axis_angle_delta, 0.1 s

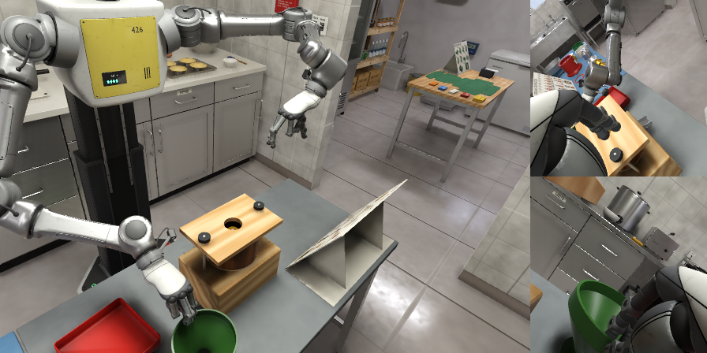R 682 -198 120, 36 0 -93, 93 0 36, 0, tips 18 46 133, 26 59 136, 7 60 135, -11 46 60. L 558 266 405, 0 0 -100, 17 99 0, 104, tips 9 10 133, 26 -112 135, 6 -113 135, -11 -43 72. Base. Camera 1099 -468 865, -53 64 -56, 72 69 10

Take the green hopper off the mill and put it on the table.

right position: -0.1 0.0 -0.7; rotation: 0.03 -0.98 0.18 0.3; thumb: 0.3 3.8 -2.2; index: -0.6 -2.7 -1.4; middle: -0.2 -1.9 -1.2; ring: 0.0 -0.1 0.1
left position: 0.0 0.0 0.0; thumb: 0.0 0.0 0.0; index: 0.0 0.0 0.0; ring: 0.0 0.0 0.0
base: 0.0 0.0 0.0
